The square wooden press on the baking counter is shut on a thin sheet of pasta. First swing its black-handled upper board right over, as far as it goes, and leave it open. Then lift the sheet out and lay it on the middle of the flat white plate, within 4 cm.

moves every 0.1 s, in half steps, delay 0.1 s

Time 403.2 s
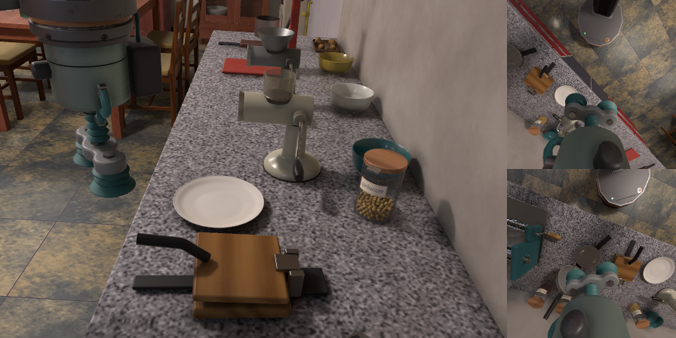C531 R474545325500600500445500584040e403478345 L414514428500600499445501584040e343480438

hold
R501502503
R505514512504502497500
R515532528509506496500e505502498
R523554546513510493500e511504497
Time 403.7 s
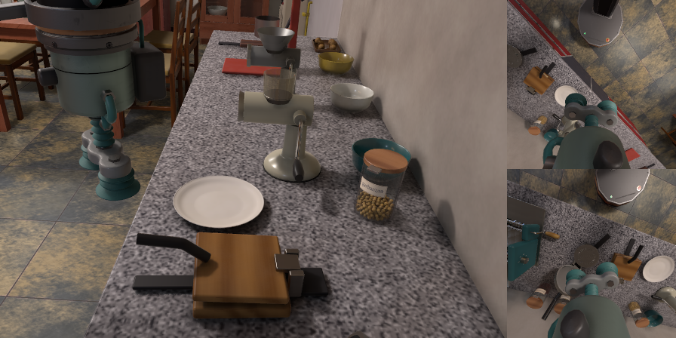C531 R475547327502600502446499584040e403479346 L414514428500600499445501584040e343480438

R527574560517514489500e514506498
R527592573519518485500e516508499
R523604582520520483500e519510499
R511610587518520482500e521510500 L499500502
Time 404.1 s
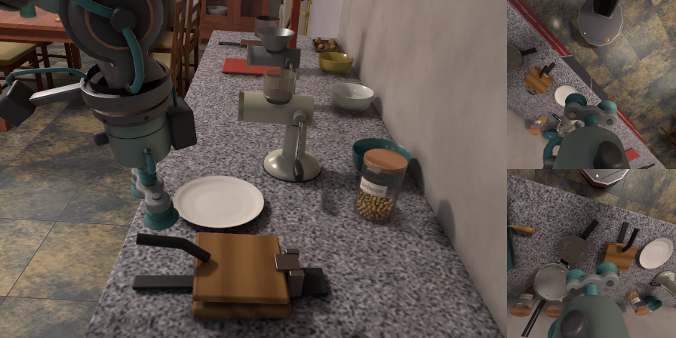C531 R481565341511598514456492589040e406480345 L414514428500600499445500584040e343480438

R499614588516520479500e521510500
R483610584510518476500e521512500
R467602580507514474500e522512498
R453584572504508471500e522510498
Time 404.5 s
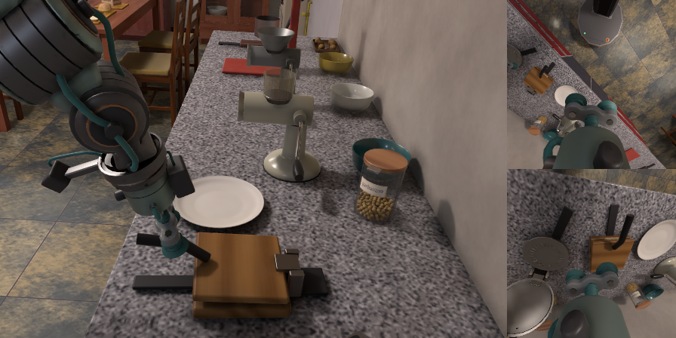C531 R480589360528594522467488594040e411483345 L414514428500600499445500584040e343480438

R443564565503500468500e519510499
R438544558502494467500e517512498
R435522554503488468500e515510497
R437502551506482467500e514508496
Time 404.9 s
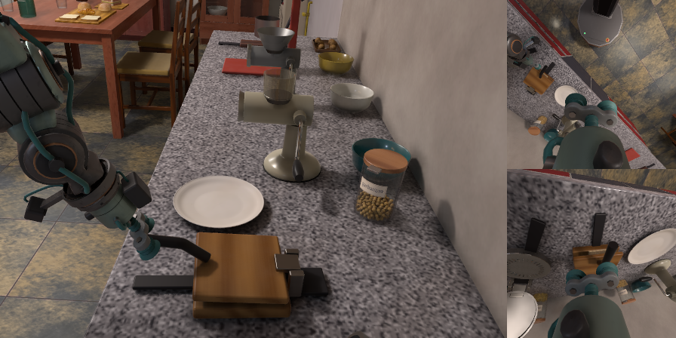C531 R468602374548584524464494593040e416485345 L414514428500600499445500584040e343480438

R444490547508478468500e514508496
R451482542508478472500e513508498
R457478534508480477500e511506497
R466480525508484481500e508504497
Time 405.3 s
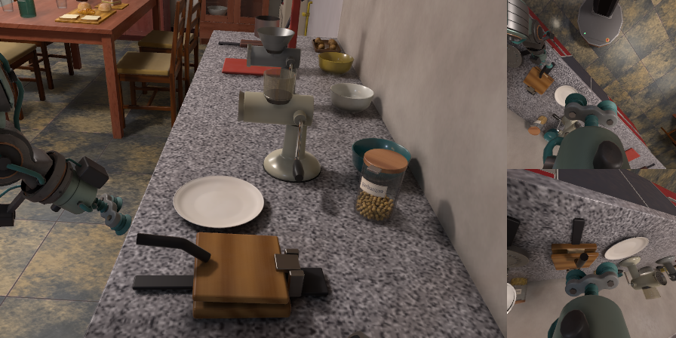C531 R456600383561570536450499587040e418487344 L414514428500600499445501584040e343480438

R479486518507488488500e505504498
R491492509e503502499
Re501500498
R500500500
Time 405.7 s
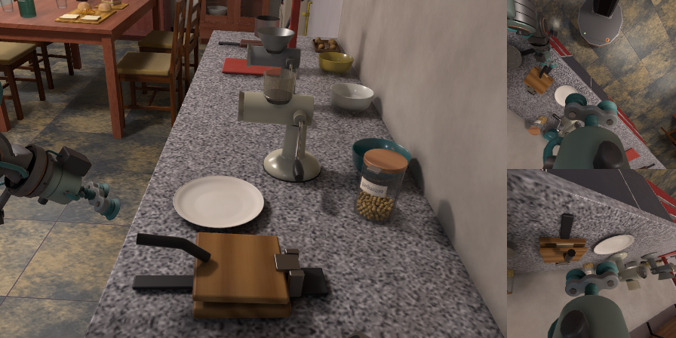C531 R452597386563564543444500583040e419487344 L414514428500600499445501584040e343480438

hold
hold
R500522500
R499546502
R503566504
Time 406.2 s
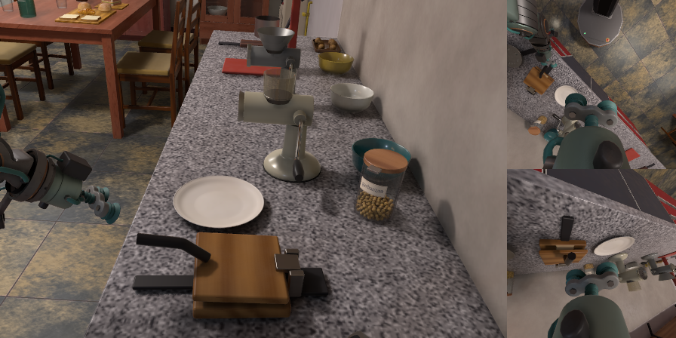C531 R452600386563564543444500583040e421489345 L414514428500600499445501584040e343480438

R505580503
R512584502
R522576500
R536556501
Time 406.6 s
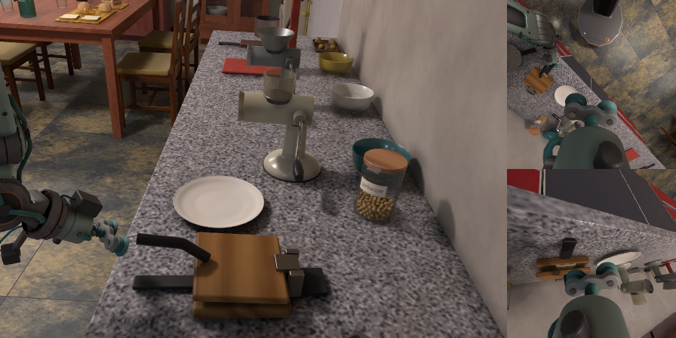C531 R454617387563564543444500583040e431503356 L414514429500600499445501584040e343480438

R545534501498500499500
R545508501
R535490502500500500500
R525474504
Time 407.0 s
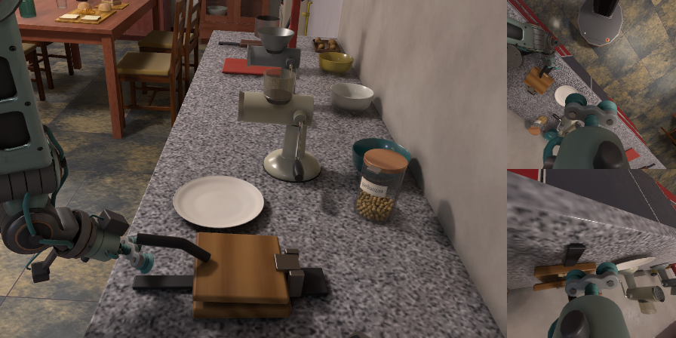C531 R464623387564564542444501583040e439512351 L414514428500600499445500584040e343480438

R517462502
R521446500
R531434501
R542420502
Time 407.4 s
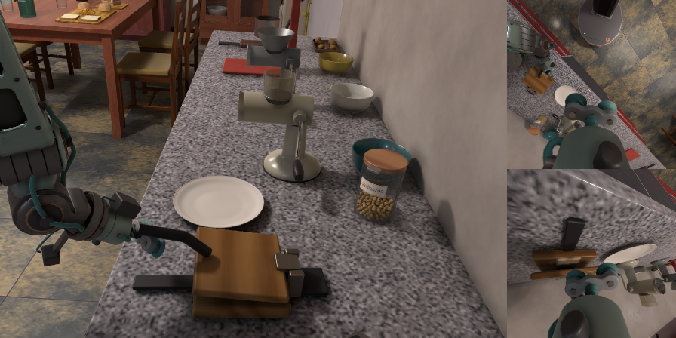C531 R468613388564564543444500583040e437505344 L414514429500600499445501584040e343480438

R550412504
R556408505
R561408505500498500500
R568416504500496500500
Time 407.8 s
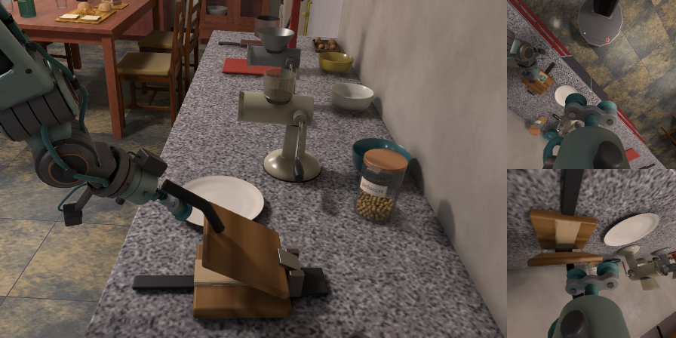C531 R479594389563564543444500583040e430493333 L414514428500600499445501584040e343480438

R574424505500496500500
R585434506500496500500
R591444507500496500500
R596456507500496500500
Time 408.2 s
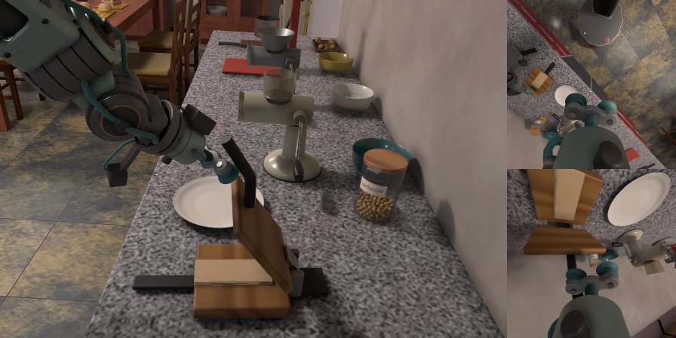C531 R496578389562565545441500581040e427489324 L414514428500600499445501584040e343480438

R600466507501496498500
R605478507501496498500
R605490506500496500500
R603502506
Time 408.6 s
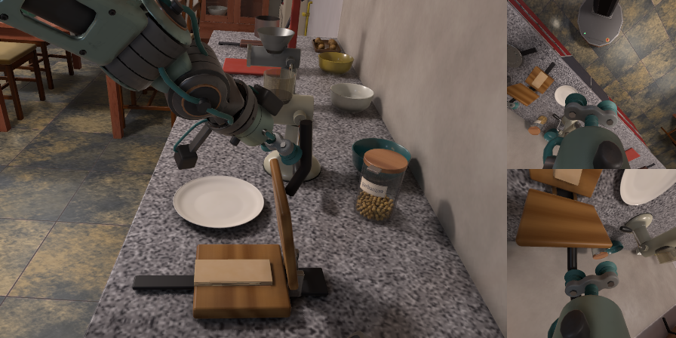C531 R518572391560564547438500579040e433495325 L414514428500600499445501584040e343480438

R594510506501498498500
R576512506
R559514504
R546514504
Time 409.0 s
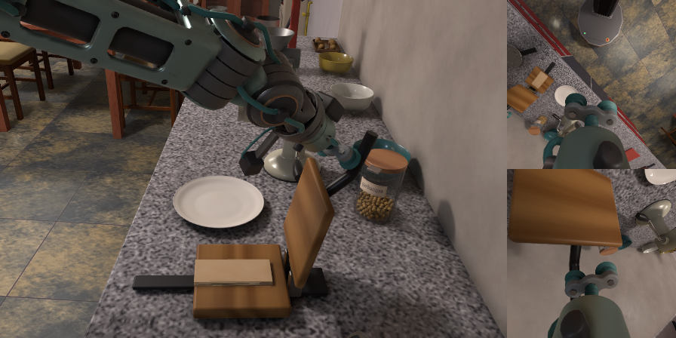C531 R537574392559565548437500578040e442508330 L414514428500600499445500584040e343480438

R535512502
R526510502
R519508503
R511504501
